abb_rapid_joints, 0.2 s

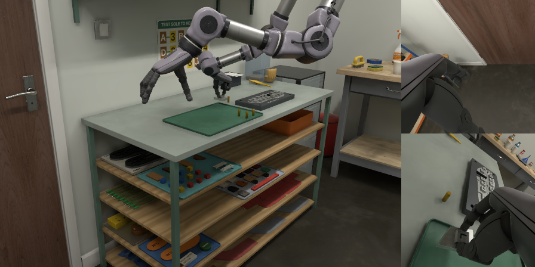R joints 15 7 53 -17 -101 146, 352 -424 920, -4 -4 -100, -84 -54 5, 8, tips 14 29 124, 22 60 126, 5 44 63, -12 42 56, -28 39 51. L joints 22 22 85 23 -70 -2, 592 425 1133, 0 0 -100, -100 0 0, 96, tips 15 12 123, 26 -105 124, 5 -106 125, -16 -106 122, -40 -102 103. Torso joints 727. Base. Camera 551 1392 1389, -5 -94 -35, -100 5 1
T_ROB_R: MoveAbsJ [15.3,6.9,52.8,-16.5,-100.9,145.6], vmax, fine, tool0;
T_ROB_R: g_MoveTo 8.4;
T_ROB_R: Set_thumb [14.3,28.9,124.2];
T_ROB_R: Set_index [21.6,60.5,125.7];
T_ROB_R: Set_middle [5.0,44.2,63.3];
T_ROB_R: Set_ring [-11.7,41.9,56.5];
T_ROB_R: Set_little [-27.5,39.1,51.4];
T_ROB_L: MoveAbsJ [22.0,22.5,84.7,23.2,-70.1,-2.2], vmax, fine, tool0;
T_ROB_L: g_MoveTo 96.0;
T_ROB_L: Set_thumb [15.0,12.0,123.1];
T_ROB_L: Set_index [25.9,-105.4,124.4];
T_ROB_L: Set_middle [5.0,-106.2,125.3];
T_ROB_L: Set_ring [-16.1,-106.3,121.7];
T_ROB_L: Set_little [-39.7,-102.0,103.2];
Set_torso [726.7];
Set_base [0.0,0.0,0.0];

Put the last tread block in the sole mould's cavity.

T_ROB_R: MoveAbsJ [14.5,7.1,55.9,-16.4,-103.3,144.8], vmax, fine, tool0;
T_ROB_R: g_MoveTo 0.0;
T_ROB_R: Set_thumb [15.2,37.4,122.2];
T_ROB_R: Set_index [20.7,51.3,122.7];
T_ROB_R: Set_middle [5.0,44.6,62.9];
T_ROB_R: Set_ring [-11.6,42.2,56.2];
T_ROB_R: Set_little [-27.3,39.1,51.4];
T_ROB_L: Set_thumb [15.0,11.9,123.1];
Set_base [0.0,0.1,0.0];
